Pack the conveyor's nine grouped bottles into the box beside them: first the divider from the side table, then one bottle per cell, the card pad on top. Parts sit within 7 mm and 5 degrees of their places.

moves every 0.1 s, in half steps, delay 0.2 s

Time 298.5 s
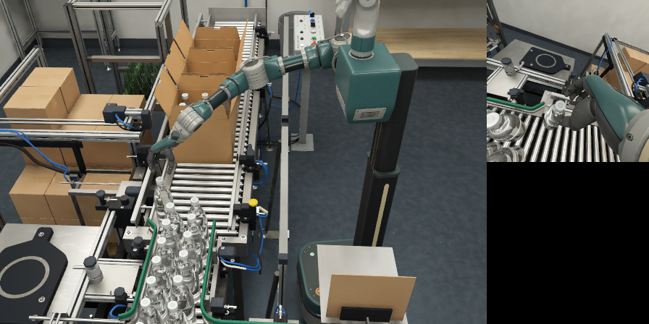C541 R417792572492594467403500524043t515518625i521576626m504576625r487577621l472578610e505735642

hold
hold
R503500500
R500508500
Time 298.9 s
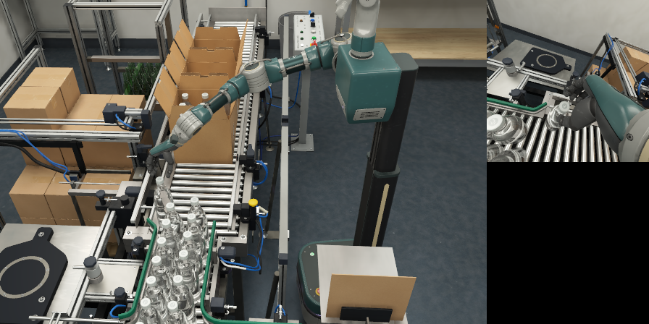C541 R417793571492594467403500524043t515518625i521576626m504576625r487577621l472578610e506736638

R499522502
R499534502t500501500i500499500m500499500r500499500l500499500
R500538500
R503536500t500502500i500498500r500496500l500497500
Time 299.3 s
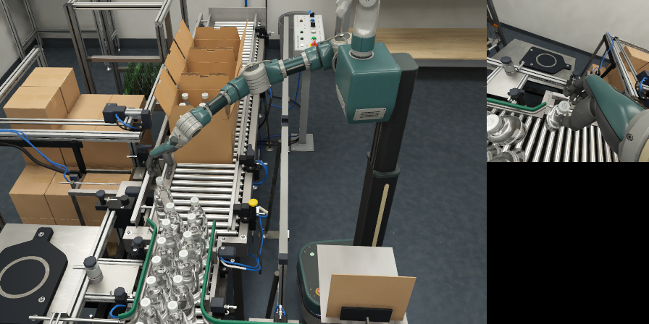C541 R416797571492594467403500524043t515518625i521576626m504576625r487577621l472578610e506737637

R503530500t500508499i500495499m500498499
R503518500t500502500i500497500m500497500r500499500l500499500
R504508498t500505499i500496499r500499500l500499500
Rt500498500i500501500
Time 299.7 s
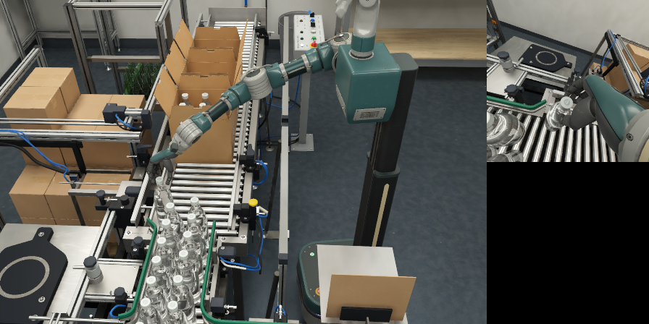C541 R415804572492594467403500524036t515523624i521572625m504574625r487573621l472575610e508741634

Ri500501500
Rt500503501i500495501m500495500r500496500l500496500
Rt500510500i500489500m500489500r500490500l500490500
Rt500511500i500488500m500488500r500489500l500488500
Rt500504499i500497499m500500499r500494500l500494500
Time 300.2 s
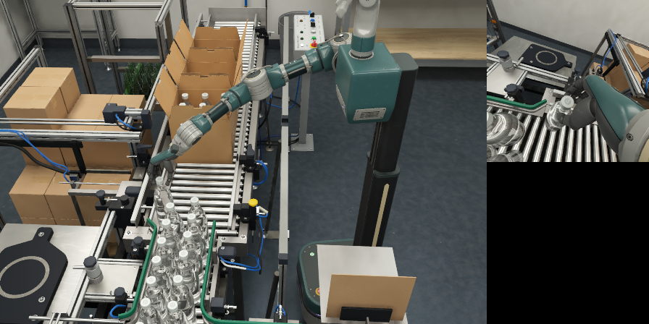C541 R415804572492594467403500524034t515523624i521571626m504571625r487572621l472574610e508742633

Rt501513495i500493497m500501498
Rt503526489i499487494m501497497
Rt503527489i499483494m501494498
Rt504527489i499480493m500492497r500499500l500499500
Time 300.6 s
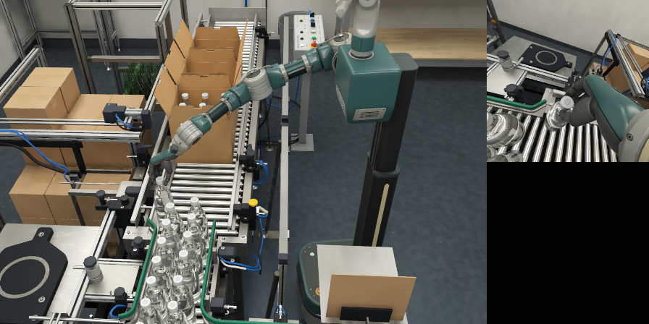C541 R415804572492594467403500525020t515530624i521566626m504565625r487562621l472564610e508742633

Rt504523491i499481494m500492498r500498500l500498500
Rt504521492i499482494m500493498
hold
Ri499483495
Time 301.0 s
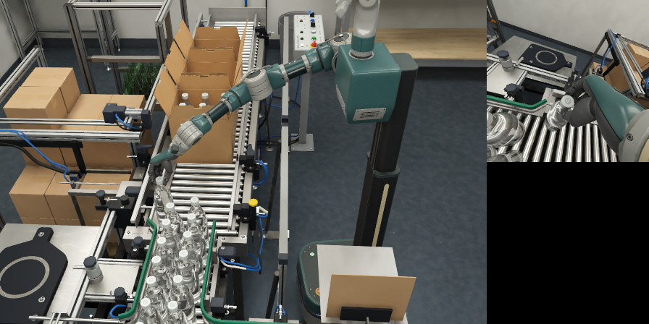C541 R415804572492594467403500525017t514533623i521566625m504564624r487562621l472564610e508742633

hold
R507496498
hold
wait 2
R506490499500498500500
